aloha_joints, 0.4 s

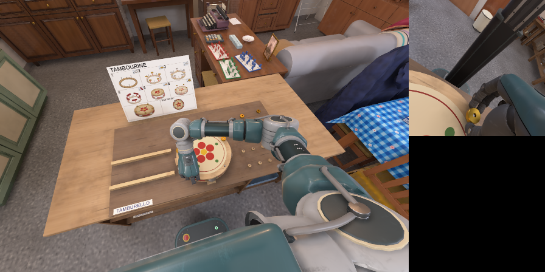R joints 53 29 -83 95 91 -95 -110, 340 -36 78, 0 -1 -100, -100 7 0, 21, tips 15 28 124, 24 64 125, 6 63 125, -10 41 66, -22 39 59. Torso joints 815. Base. Camera 121 -21 722, 52 -14 -84, -27 -96 0
[0.920, 0.498, -1.453, 1.666, 1.590, -1.654, -1.914, 0.22, 0.015, 0.028, 0.124, 0.024, 0.064, 0.125, 0.006, 0.063, 0.125, -0.010, 0.041, 0.066, -0.022, 0.039, 0.059, 0.815, 0.000, 0.000, 0.000]

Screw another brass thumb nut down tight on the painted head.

[0.833, 0.640, -1.355, 1.755, 1.605, -1.410, -1.567, 0.02, 0.017, 0.051, 0.117, 0.022, 0.055, 0.122, 0.005, 0.054, 0.121, -0.010, 0.041, 0.063, -0.020, 0.039, 0.056, 0.816, 0.000, 0.000, 0.000]
